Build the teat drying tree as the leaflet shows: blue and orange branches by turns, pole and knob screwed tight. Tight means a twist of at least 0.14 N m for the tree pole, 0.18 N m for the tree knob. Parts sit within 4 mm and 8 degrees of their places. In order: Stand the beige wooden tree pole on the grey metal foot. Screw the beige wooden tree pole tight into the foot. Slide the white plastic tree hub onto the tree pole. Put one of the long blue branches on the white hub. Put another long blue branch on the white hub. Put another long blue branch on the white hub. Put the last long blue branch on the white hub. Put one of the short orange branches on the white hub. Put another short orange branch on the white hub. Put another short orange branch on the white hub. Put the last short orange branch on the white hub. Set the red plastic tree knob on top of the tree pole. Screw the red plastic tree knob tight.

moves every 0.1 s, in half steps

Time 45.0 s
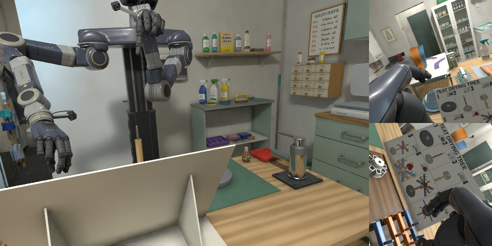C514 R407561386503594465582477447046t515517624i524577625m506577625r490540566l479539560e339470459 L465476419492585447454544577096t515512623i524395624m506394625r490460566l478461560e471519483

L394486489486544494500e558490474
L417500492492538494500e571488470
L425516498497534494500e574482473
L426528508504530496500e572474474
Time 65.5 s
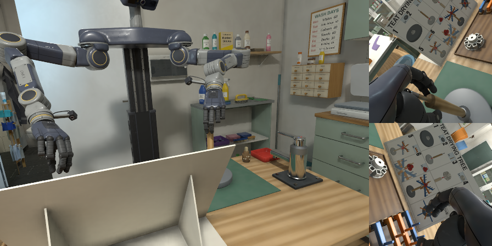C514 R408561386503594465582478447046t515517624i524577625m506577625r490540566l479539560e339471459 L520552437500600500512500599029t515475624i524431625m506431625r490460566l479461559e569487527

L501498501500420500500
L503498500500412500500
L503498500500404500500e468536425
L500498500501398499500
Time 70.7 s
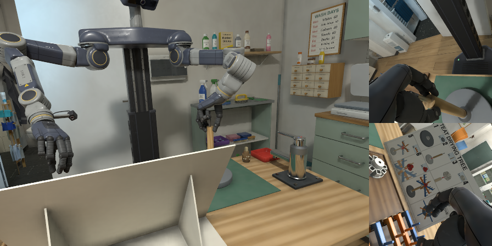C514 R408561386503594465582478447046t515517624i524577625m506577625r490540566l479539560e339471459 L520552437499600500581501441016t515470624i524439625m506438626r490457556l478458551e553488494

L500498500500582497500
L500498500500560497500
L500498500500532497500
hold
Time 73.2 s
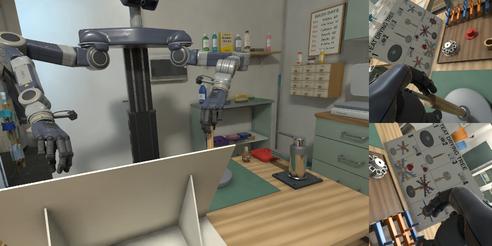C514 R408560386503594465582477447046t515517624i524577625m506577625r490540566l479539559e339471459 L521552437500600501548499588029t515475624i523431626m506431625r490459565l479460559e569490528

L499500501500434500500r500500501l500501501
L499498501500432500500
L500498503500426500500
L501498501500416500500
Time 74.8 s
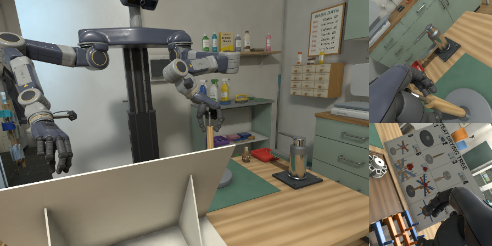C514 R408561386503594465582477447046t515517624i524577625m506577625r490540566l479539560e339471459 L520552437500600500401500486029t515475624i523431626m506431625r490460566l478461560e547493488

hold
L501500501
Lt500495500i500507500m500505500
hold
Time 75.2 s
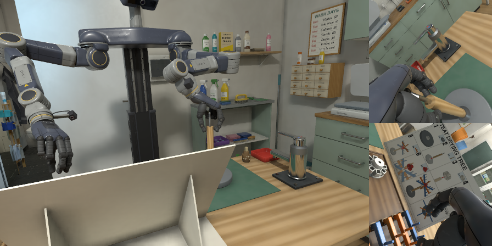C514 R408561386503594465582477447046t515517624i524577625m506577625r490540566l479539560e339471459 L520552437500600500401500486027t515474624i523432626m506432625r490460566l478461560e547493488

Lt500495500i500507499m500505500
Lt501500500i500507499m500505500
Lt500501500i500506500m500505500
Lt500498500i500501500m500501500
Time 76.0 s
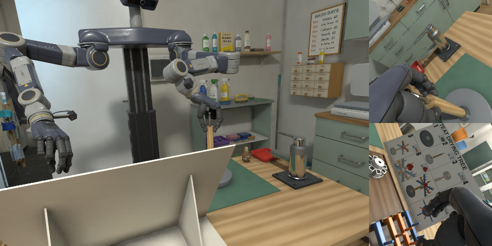C514 R408561386503594465582477447046t515517624i524577625m506577625r490540566l479539560e339471459 L520552437500600500401500486017t515470624i524439626m507437625r490460564l479461558e547493488

L501498504500506500500t501483495i499509497m499508497r500500497l501500497e504488501
L503500503500520500500e510478504
L503500503500546500500t501484495m500508497r500500497l500500498
L501500504500576500500r500500497l500500498e539472537
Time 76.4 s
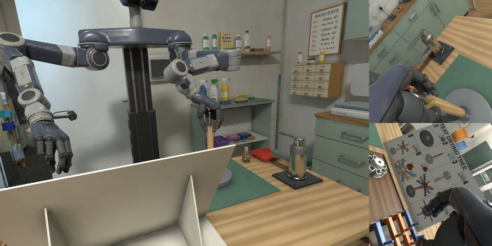C514 R408561386503594465582477447046t515517624i524577625m506577625r490540566l479539560e339471459 L520552437500600500400500504016t515470624i524440625m506438625r490460561l479461555e549489490

L503500503500596500500
L503500503500604500500r500499497l500499498e556462569
L503500503499604501500
L503500503499604501500e553470588
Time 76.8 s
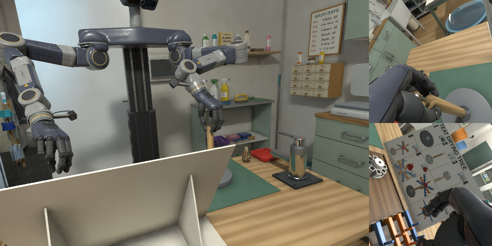C514 R408561386503594465582477447046t515517624i524577625m506577625r490540566l479539559e339471459 L520552437500600500430500571016t516470624i524440625m506438625r490459557l479460552e561482504

Re503502497 L503500503499602501500e541464588
L501500504499600501500r500499499l500499499
L501500504499590501500e515456553
L503500503499570501500
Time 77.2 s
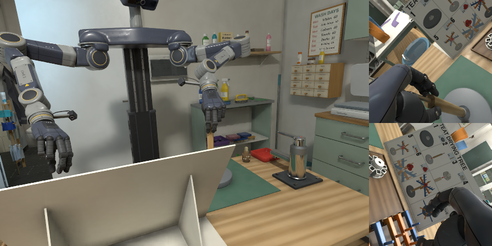C514 R408560386503594465582477447046t515517624i524577625m506577625r490540566l479539560e339471459 L520552437500600501496499600016t516470624i524440625m506438625r490458556l478459551e568473519

L503500503500556503500t500484495r499498499l500499500
L503500503500550503500
L503500500499548501500
L503500500500550500500
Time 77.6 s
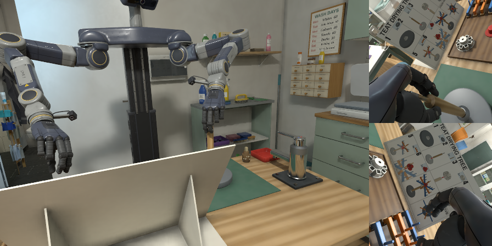C514 R408561386503594465582477447046t515517624i524577625m506577625r490540566l479539560e339471459 L520552437500600500535500594016t516470624i525440625m506438625r490457556l478458551e568468522

L503498500500552500500e508556509
L503498500499552501500
L501498501499556501500
L501498501499572501500e492564474
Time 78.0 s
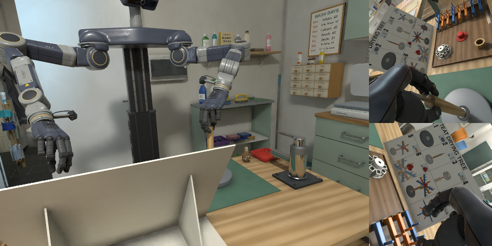C514 R408560386503594465582477447046t515517624i524577625m506577625r490540566l479539559e339471459 L520552437501600500569500573016t516470624i525440625m506438625r490457556l478458551e569481523

L501498499501588501500
L501498499501598501500e471540430
L501498499500602503500t499484495
L500498500499604501500e452502402
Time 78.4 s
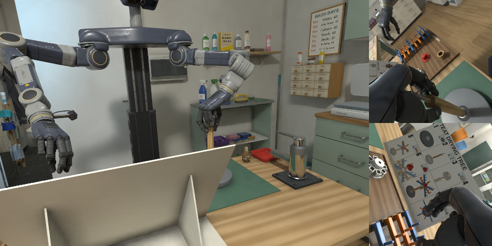C514 R408560386503594465582477447046t515517624i524577625m506577625r490540566l479539560e339471459 L520552437500600500599500511016t516469624i525439625m506438625r490457556l478458551e563490510

L500498500500604500500
L500498500500606500500
L500498500500604500500e429488413
L500498500500588500500
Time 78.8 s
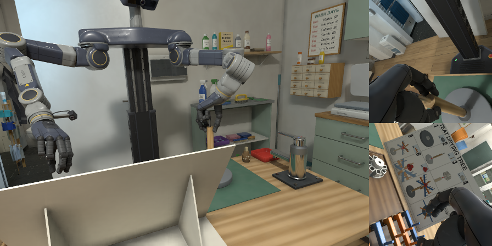C514 R408560386503594465582478447046t515517624i524577625m506577625r490540566l479539560e339471459 L520552437500600499578500437016t516469624i525439625m506438625r490457556l478458551e551488491

L500498500501568499500
L500496500501538499500
L499496501500514500500t498485496i497510497
hold
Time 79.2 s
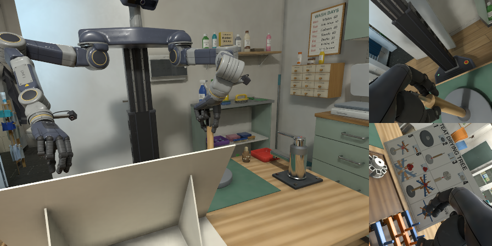C514 R408561386503594465582477447046t515517624i524577625m506577625r490540566l479539559e339471459 L520552437500600500554500416016t515469624i524439626m506438625r490457556l478458551e545487485

hold
hold
hold
Le494510494
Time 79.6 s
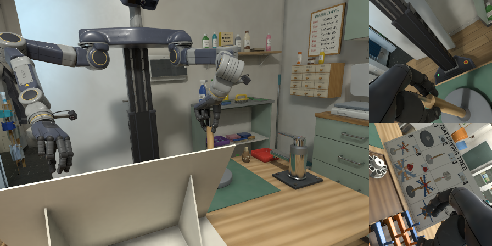C514 R408560386503594465582477447046t515517624i524577625m506577625r490540566l479539560e339471459 L521552437500600500554500416016t515469624i524439626m506437626r490457556l478458551e545487485

Le494522497
L499498499500498500500t500492498i499505498m500504498
L499498501500494500500t500501500i500501500m500501500
L499498501500482500500t500502500i500499500m500499500
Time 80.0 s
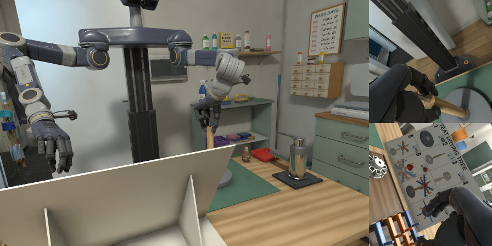C514 R408560386503594465582477447046t515517624i524577625m506577625r490540566l479539560e339471459 L521552437500600500555500416017t515470625i524438626m506436626r490457556l478458551e545490485

L497498500500466500500t500503500i500498500m500498500
L499500501500444500500t500503500i499496500m500497500e529510530
L500500503500420500500t500505500i499494499m500495499r500501502l500501501
L501498504500404500500t500503500i499494499r501504503l500500503
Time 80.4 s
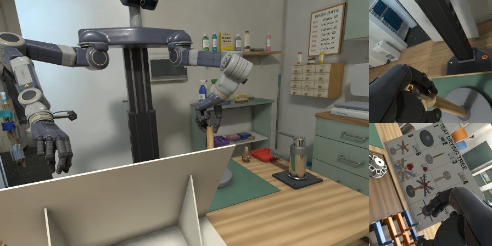C514 R408561386503594465582477447046t515517624i524577625m506577625r490540566l479539560e339471459 L520552436501600500584499445025t515474625i523434626m506433626r490457556l478458551e552492493

L501498504500398500500i500496500m500498500r500501505l500501503
L500498506499398501500i501499500r500501503l501502506e551522590
L499498504499398501500i501501500r500499505
L500500503499398501500l500500503e537504590
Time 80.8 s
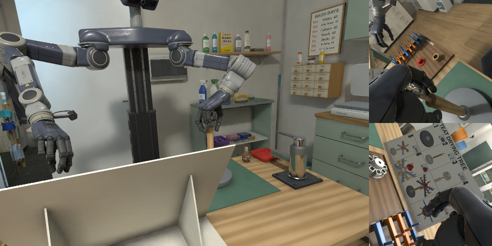C514 R408560386503594465582477447046t515517624i524577625m506577625r490540566l479539560e339471459 L520552437501600500598499519030t514475625i524430625m506431626r490459561l478461557e563497513

L500500503500398500500i500501500r500499503l500500502
L500498503500406500500r500500502
L497498503499418501500e516466540
L497500503499426501500l501500501
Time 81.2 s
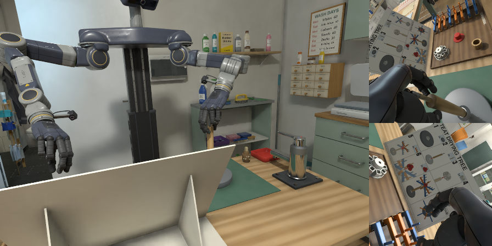C514 R408560386503594465582477447046t515517624i524577625m506577625r490540566l479539559e339471459 L520552437500600500563499578030t514475625i524431625m506431626r490459565l478461559e569493526

L500500503500430500500r500501501e506474509
L500500503500432500500
L500500503500432500500
L500500503500426500500
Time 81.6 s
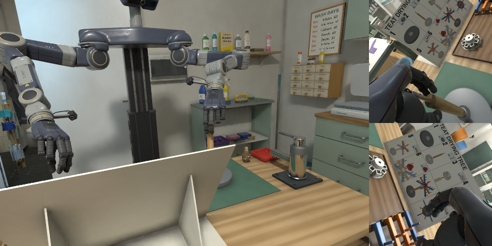C514 R408560386503594465582478447046t515517624i524577625m506577625r490540566l479539560e339471459 L520552437500600501516500599029t514475625i524431625m506431626r490460566l479461560e569489527

L500498500500416500500
L500498500500410500500
L500498500500404497500e467534420
L501500501501398499500
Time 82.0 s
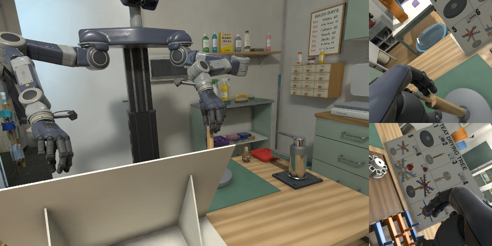C514 R408560386503594465582478447046t515517624i524577625m506577625r490540566l479539560e339471459 L520552437499600500452500588029t514475625i524431625m506431626r490460566l479461560e565497516

L501500501501396499500e445532406
L500500503501396499500
L499500504501398499500e439500412
L499502504504404499500e447464417
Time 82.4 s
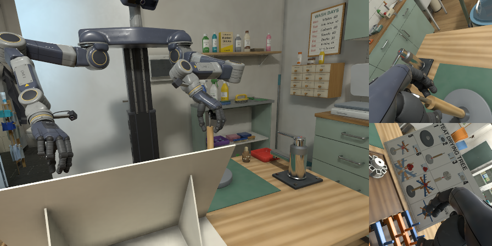C514 R408561386503594465582478447046t515517624i524577625m506577625r490540566l479539560e339471459 L520552437499600499404500529029t514475625i524431625m506431626r490460566l479461560e553502497

L500498503504420499500e460452436
L501498504503444500500e472458457
L501498504500472500500
hold
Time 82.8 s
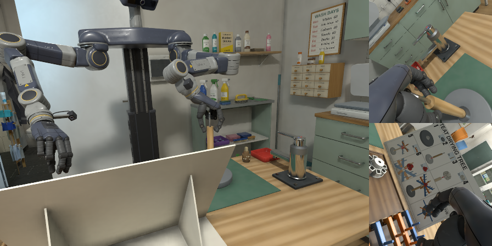C514 R408561386503594465582477447046t515517624i524577625m506577625r490540566l479539560e339471459 L520552436500600500401500486029t514475625i524431625m506431626r490460566l479461560e547494488

hold
hold
hold
hold
L499500501
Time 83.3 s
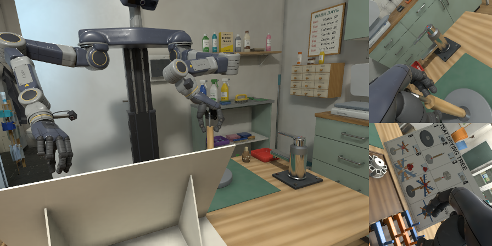C514 R408561386503594465582477447046t515517624i524577625m506577625r490540566l479539560e339471459 L520552437500600500401500486029t514475625i524431625m506431626r490460566l479461560e547494488

hold
L501500501
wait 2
Lt501497500i500503500m500503500
Lt501494500i500505500m500506500
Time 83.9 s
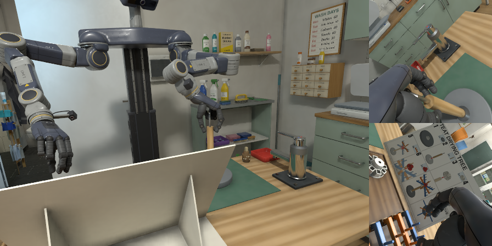C514 R408561386503594465582477447046t515517624i524577625m506577625r490540566l479539560e339471459 L520552436500600500401500486027t515474625i524433626m506432626r490460566l479461560e547494488

Li500506500
Lt500495500i500506500m500506500
Lt500500499i500506500m500501500
Li500506500m500501499
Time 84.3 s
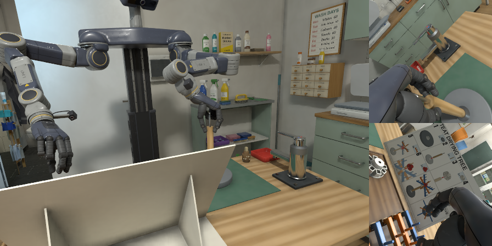C514 R408561386503594465582477447046t515517624i524577625m506577625r490540566l479539560e339471459 L520552436500600500401500486019t515472625i524439626m506436626r490460566l479461560e547494488

Lt500497499i499501499m500503498
Lt500490498i499503498m500506498r500500499l500500499
Lt501486497i499504498m500507498r500500497l500500497
L500498506500510500500e503484500
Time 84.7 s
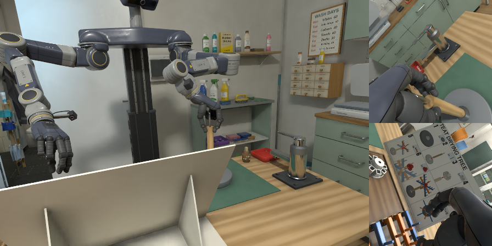C514 R408561386503594465582477447046t515517624i524577625m506577625r490540566l479539559e339471459 L520552436500600500401500487017t515470624i524440625m506437626r490460564l479461558e547494488

L501498507500526500500i499505499r500500497l501500497e513476507
L503498506500554500500m500507497r500500497l501499498
L503498506500584500500t499487496i499507498m500508497l501499498e545468543
L503498506499600501500t499485496r500500497l500500498e557456562
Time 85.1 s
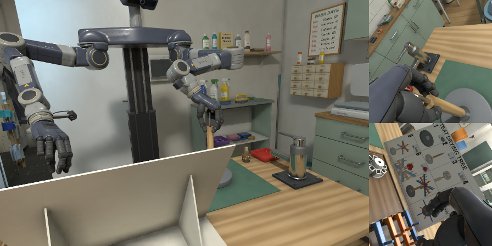C514 R408561386503594465582477447046t515517624i524577625m506577625r490540566l479539560e339471459 L520552437500600500406500535016t517470624i524440626m506438626r490460561l479460555e553488493

L503498506499604501500t499484495i498508497m500508497l500500498
L501498504500604500500r500499497l500500498e553470583
L501500504500604500500t498484495l500499498e550466588
L501500504499602501500l500499498
